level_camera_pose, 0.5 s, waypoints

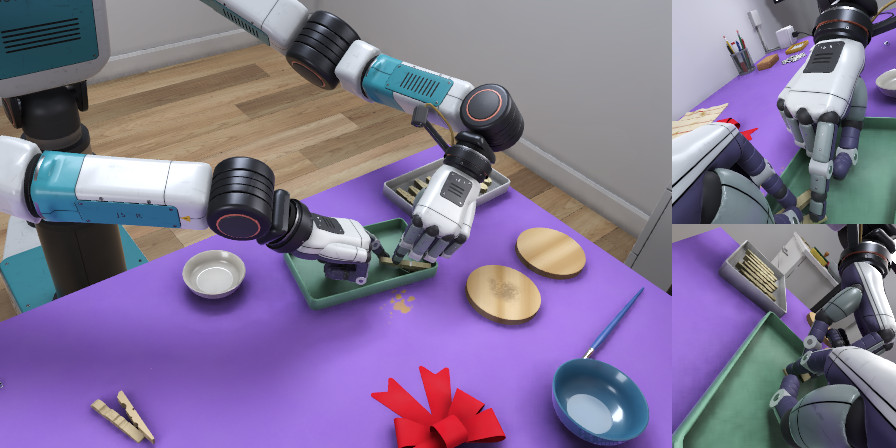R 62 598 571, 20 98 -2, 91 -18 36, 0, tips 33 78 94, 29 115 114, 5 29 74, -8 26 69, -19 28 64. L 138 569 600, -35 93 -6, 25 16 95, 0, tips 16 -43 120, 17 -57 121, 6 -33 76, -8 -30 71, -17 -31 63. Camera 1357, 6 66 75, 100 -9 0
R515650393520598498591482536000t500500500i500500500m500500500r500500500l500500500 L535642400465593494525516595000t500500500i500500500m500500500r500500500l500500500

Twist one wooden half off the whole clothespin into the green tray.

R515652392518598497592485536000i499487505l501500501 L534642398467594507513497599003t499511502i499492501m500496511r500498507l500499507
